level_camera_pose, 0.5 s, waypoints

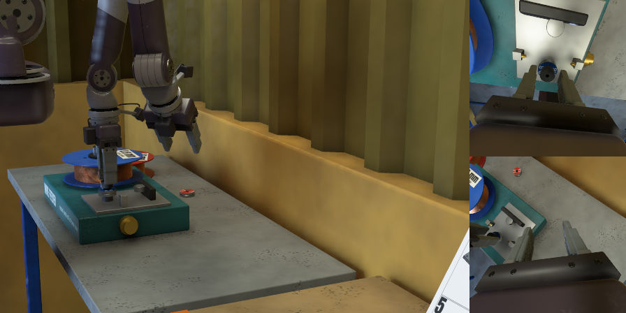R -110 310 1508, 19 76 62, 95 1 -30, 54. L -284 403 1601, 2 100 0, 39 0 -92, 40. Base. Camera 527, 0 22 98, 100 0 0
R473578627519576562595501470054 L429601650502600500539500408040 B500500500

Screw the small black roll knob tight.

R472577627 L442585652532595505541491409040
